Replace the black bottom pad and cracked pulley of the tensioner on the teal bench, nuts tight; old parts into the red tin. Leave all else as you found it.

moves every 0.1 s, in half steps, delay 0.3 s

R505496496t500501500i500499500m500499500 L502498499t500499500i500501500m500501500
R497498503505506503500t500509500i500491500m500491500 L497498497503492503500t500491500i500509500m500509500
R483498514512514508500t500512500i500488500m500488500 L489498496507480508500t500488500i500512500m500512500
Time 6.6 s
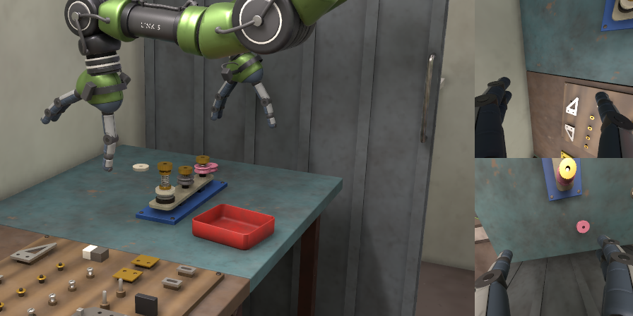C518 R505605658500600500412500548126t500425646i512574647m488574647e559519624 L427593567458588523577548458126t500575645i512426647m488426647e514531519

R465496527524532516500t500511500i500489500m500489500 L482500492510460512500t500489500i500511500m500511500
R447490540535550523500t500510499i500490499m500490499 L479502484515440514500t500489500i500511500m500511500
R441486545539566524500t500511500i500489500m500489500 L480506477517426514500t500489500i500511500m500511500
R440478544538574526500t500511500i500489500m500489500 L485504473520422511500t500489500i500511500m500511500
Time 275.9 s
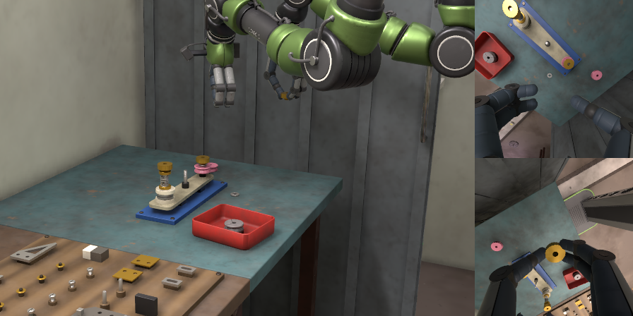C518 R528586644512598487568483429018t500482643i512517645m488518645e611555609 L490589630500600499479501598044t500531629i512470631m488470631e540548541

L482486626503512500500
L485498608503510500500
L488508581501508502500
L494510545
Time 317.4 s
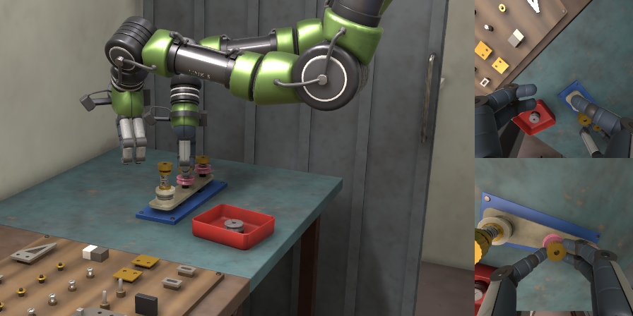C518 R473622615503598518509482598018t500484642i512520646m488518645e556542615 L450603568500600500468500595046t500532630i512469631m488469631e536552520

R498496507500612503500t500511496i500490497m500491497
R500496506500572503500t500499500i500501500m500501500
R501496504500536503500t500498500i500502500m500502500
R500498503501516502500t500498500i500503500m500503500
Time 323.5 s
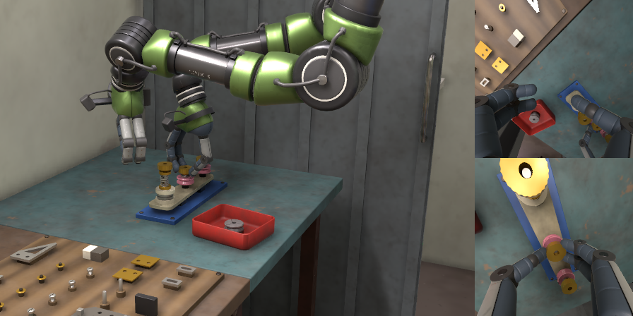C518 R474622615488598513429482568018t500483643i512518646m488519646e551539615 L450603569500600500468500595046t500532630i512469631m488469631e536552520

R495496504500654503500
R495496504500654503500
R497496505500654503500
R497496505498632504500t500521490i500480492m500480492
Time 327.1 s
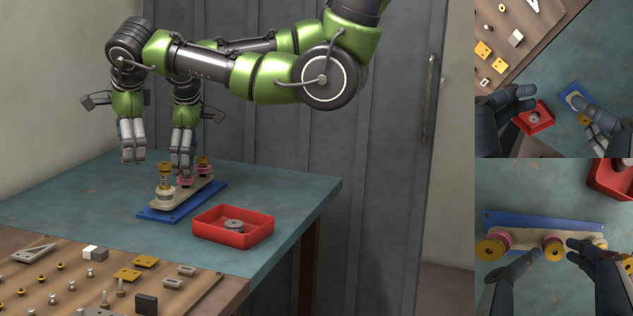C518 R473622616499598482492482402038t500472646i512527646m488527646e556542611 L450603569500600500468500595046t500532630i512469631m488469631e536552520

R499498498501390502500t500512500i500489500m500489500
R500498500503428503500t500512496i500491498m500491498
R501500502500464503500t500503500i500498500m500498500
Rt500508497i500494498m500495498
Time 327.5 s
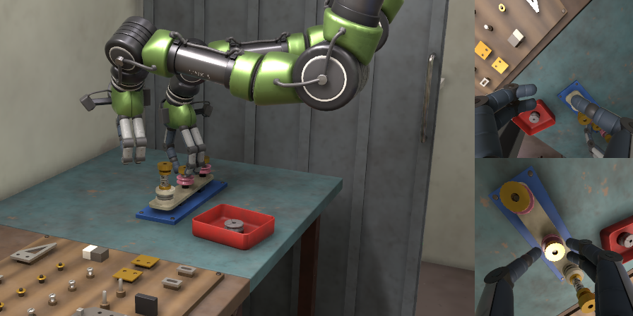C518 R473622616514598487571481432036t500473646i512526646m488526646e562546611 L450603569500600500468500595046t500532630i512469631m488469631e536552520

Rt500525488i500479492m500481493
R503498500500500500500t500538476i500467484m500468485
Rt500533481i500472487m500472488
Rt500530484i500473488m500474489
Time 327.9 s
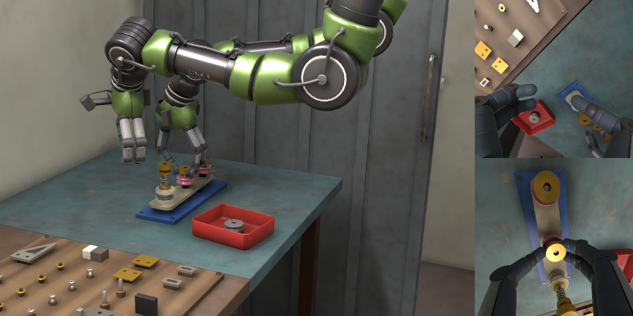C518 R472622616516599493589483458023t500481645i512521646m488520646e564547612 L450603569500600500468500595046t500532630i512469631m488469631e536552520

R506496500500526500500t500533481i500470486m500471487
R507496502500568500500m500470486
R507498502500608500500t500535479i500469485m500469485
R508498503500630500500t500538474i500466482m500466482
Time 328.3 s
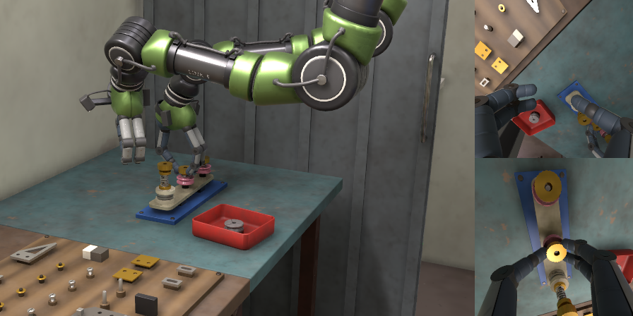C518 R472623616516599493589483457019t500483643i512519646m488519646e564547612 L449603569500600500468500595046t500532630i512469631m488469631e536552520

R510496502500640500500t500540473i500464481m500465481
R508496501500642500500
R507496499502642499500
R509496498502640499500
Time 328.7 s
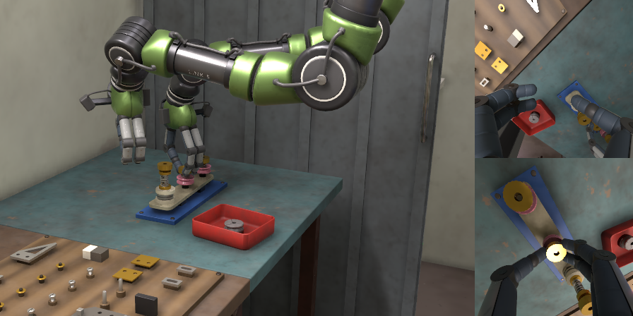C518 R472623617510598485558482420019t500483643i512519646m488519646e562545611 L449603569500600500468500595046t500532630i512469631m488469631e536552520

R507496496502640499500
R507496496499640498500
R506496495499642498500
R505496493499642498500
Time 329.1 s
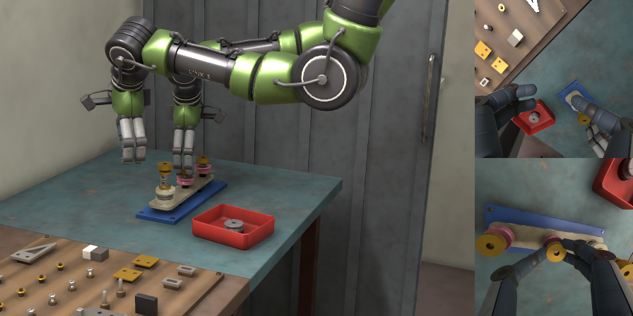C518 R473623617494598483471482406018t500483643i512519646m488519646e555541611 L450603569500600500468500595046t500532630i512469631m488469631e536552520

R502496493499642498500
R502496493499640498500
R500496494499640498500
R498496494500640500500
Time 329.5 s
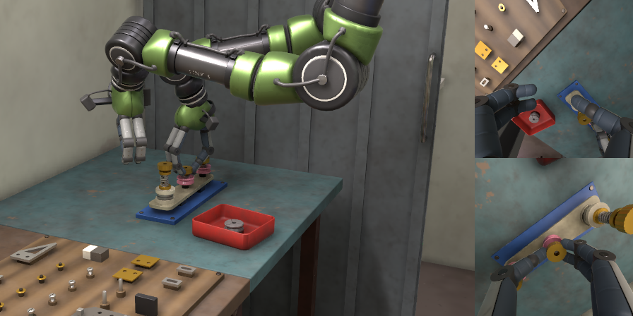C518 R474623617484598491416482449018t500483643i512519646m488519646e551539612 L450603569500600500468500595046t500532630i512469631m488469631e536552520

R498496494500642500500
R496496495498642501500
R495496497498642501500
R496496498498642501500
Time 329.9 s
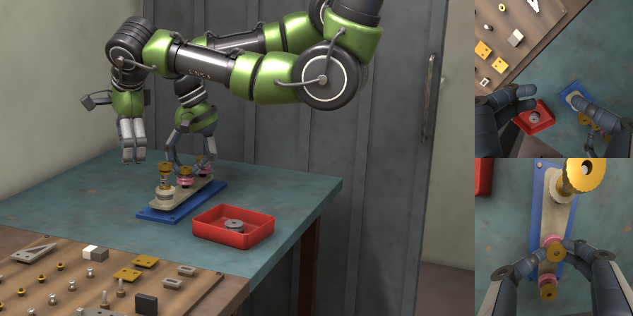C518 R474623616483598505405482527018t500483643i512519646m488519646e549538614 L450603569500600500468500595046t500532630i512469631m488469631e536552520

R496496498498630501500
R497496500498608501500
R501498502498578501500t500539474i500466481m500462479
R507498502498544501500t500538475i500470483m500459477
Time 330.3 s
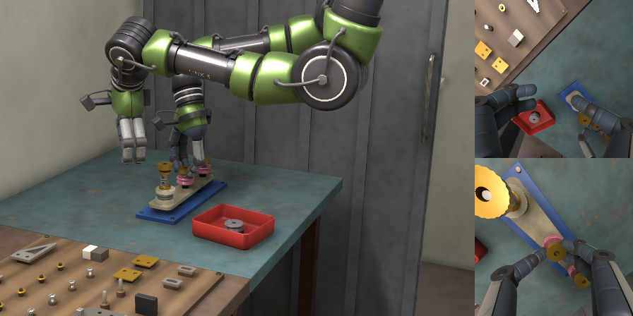C518 R474623615493598516455482587018t500483643i512518646m488519646e553540615 L450603568500600500468500595046t500532630i512469631m488469631e536552520

hold
Rt500538473m500461479
Rt500535476i500495498m500459479
Rt500534477i500497499m500460480
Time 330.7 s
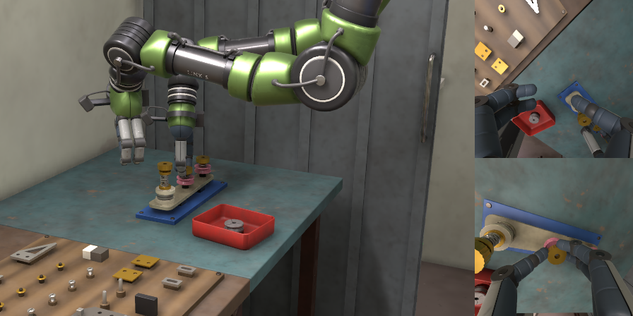C518 R471622615500599517503483598013t500485642i512509643m488523647e556542616 L449603568500600500468500595046t500532630i512469631m488469631e536552520

Rt500526485i500498499m500468487
Rt500509496i500499499m500488497
Rt500499500i500500499m500501500
Rt500498500i500502500m500502500
Rt500498499i500504500m500503499
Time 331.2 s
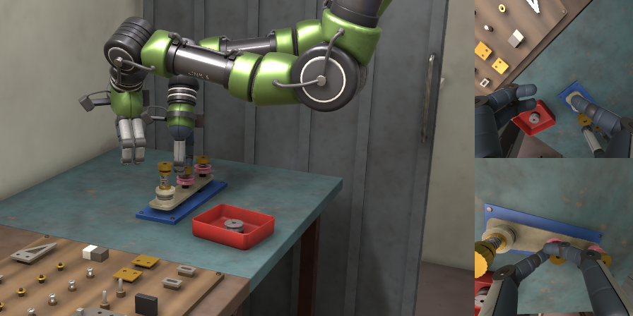C518 R471623614500599517506483598005t500487642i512494636m488525648e557543615 L449603568500600500468500595046t500532630i512469631m488469631e536552520

Rt500498500i500506501m500504500
Rt500490502i500527509m500505500
Rt500486503i500538512m500501500
Rt500490502i500546512m500499499
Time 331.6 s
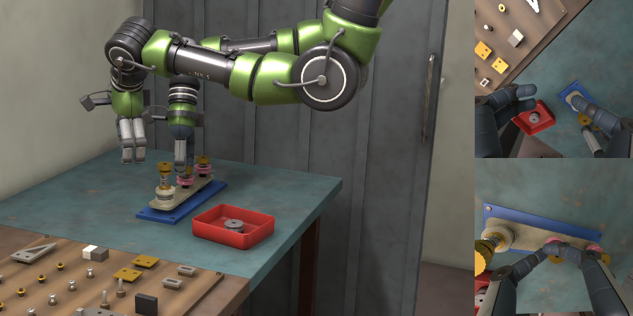C518 R472622615500599517506483598010t500483642i512493635m488527648e557543616 L450603569500600500468500595046t500532630i512469631m488469631e536552520

Rt500496501i500552512
Ri500557510m500497499
Ri500561508m500494498
Ri500566506
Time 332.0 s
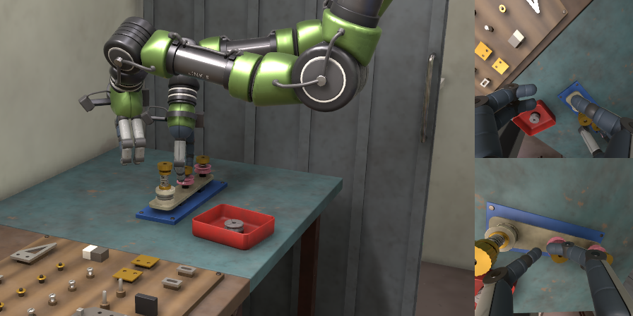C518 R472622613500599517505483598027t500471645i512499636m488531648e557543615 L449603568500600500468500595046t500532630i512469631m488469631e536552520

Ri500567506m500491498
Ri500567505m500489498
Ri500564504m500488498
Ri500494500m500498500
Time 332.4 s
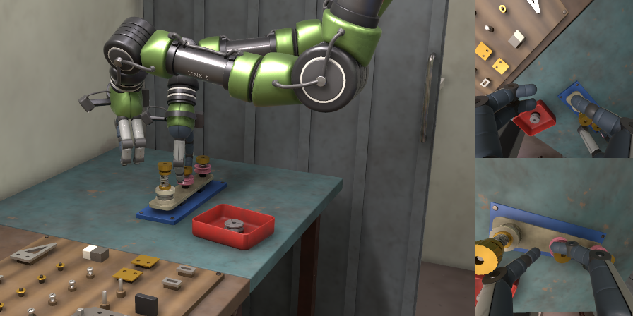C518 R471622612500599516504484599032t500471645i512505638m488535647e557543615 L449603568500600500468500595046t500532630i512469631m488469631e536552520

Ri500468502m500502501
Ri500465502m500504501
hold
Ri500490499
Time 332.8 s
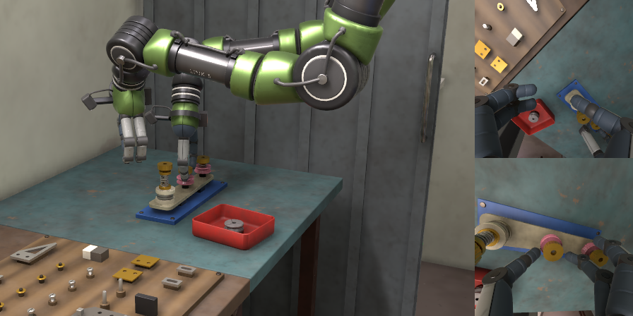C518 R474623616501599517506483598056t500471645i512564645m488524646e558543616 L450603570500600500469500595046t500532630i512469631m488469631e536552520

R502498499
R502498499
hold
hold
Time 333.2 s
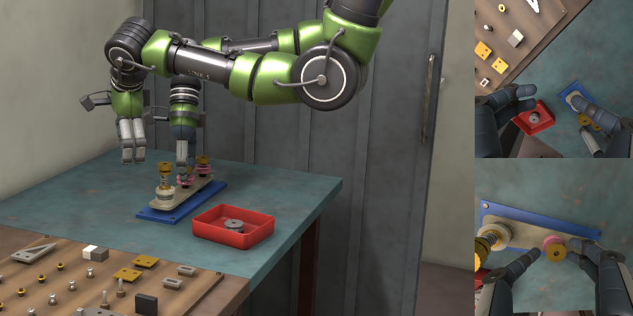C518 R473623615501599517506483598041t500471645i512530647m488528647e557543616 L449603568500600500468500595046t500532630i512469631m488469631e536552520

hold
R502492499
R502466499
R504438502500502500500
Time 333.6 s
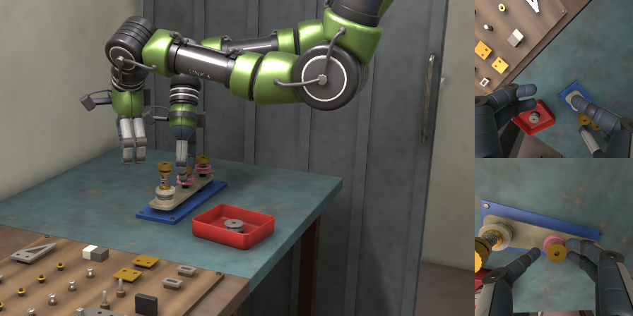C518 R473623615501599517506483598040t500471645i512528646m488528647e557543615 L450603569500600500468500595046t500532630i512469631m488469631e536552520

R512414514500510500500
R523404530500522500500t500495500i500504500m500505500
R539404551500538500500t500487500i500513500m500513500
R553414571502552499500t500486500i500514500m500514500
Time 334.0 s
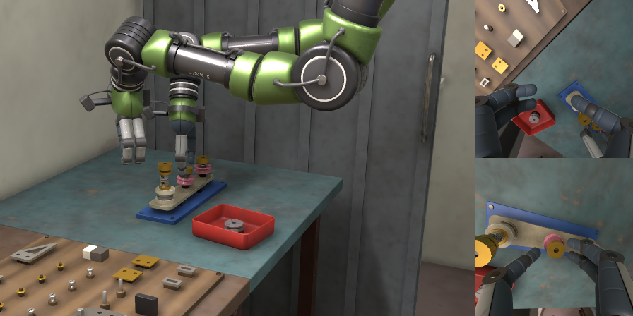C518 R472618614501599517506483598040t500471645i512528646m488528647e558543615 L450603569500600500468500595046t500532630i512469631m488469631e536552520

R563436588502562499500
R567460593500568500500
R558492580500558500500
R542514559500542500500
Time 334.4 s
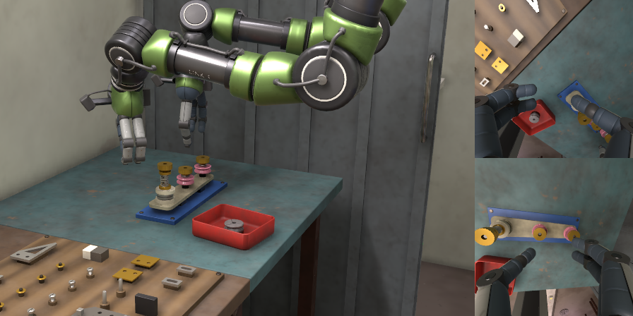C518 R478602622504599517524483596060t500460645i512538647m488538647e566547617 L450603569500600500468500595046t500532630i512469631m488469631e536552520

R525520532502524499500
R512512514
hold
R503500500500500500500
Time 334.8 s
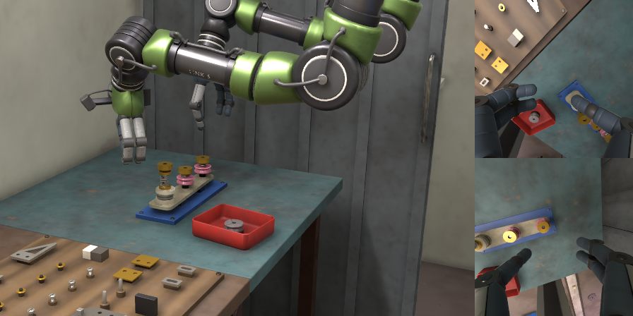C518 R488599636509599514555483582069t500456645i512543646m488542647e575551619 L450603569500600500468500595046t500532630i512469631m488469631e536552520

R502498499
hold
hold
hold
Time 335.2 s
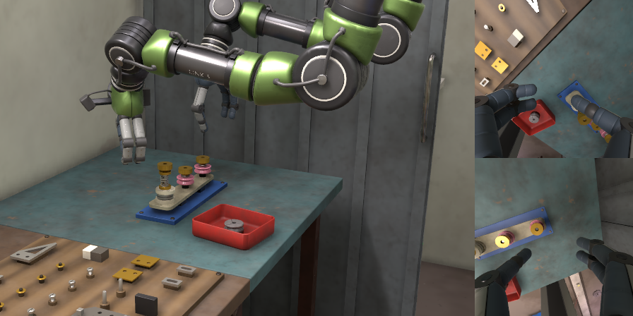C518 R489600637510598514559483579069t500456645i512543646m488542647e577551620 L450603569500600500468500595046t500532630i512469631m488469631e536552520

hold
hold
hold
hold
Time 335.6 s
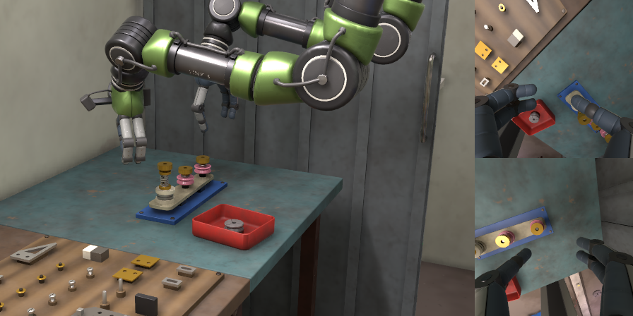C518 R489600637510599514559483579069t500456645i512543646m488542647e577551620 L450603569500600500468500595046t500532630i512469631m488469631e536552520

hold
hold
hold
hold
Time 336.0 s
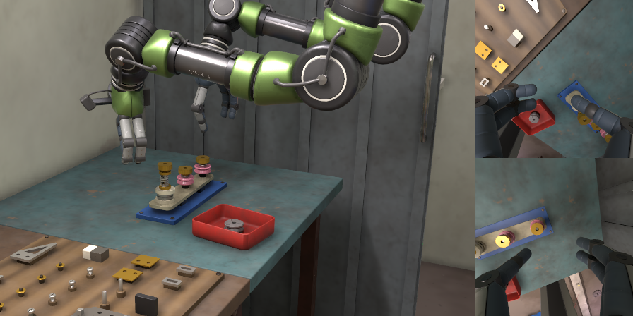C518 R489600637510599514559483579069t500456645i512543646m488542647e576551620 L450603569500600500468500595046t500532630i512469631m488469631e536552520

done
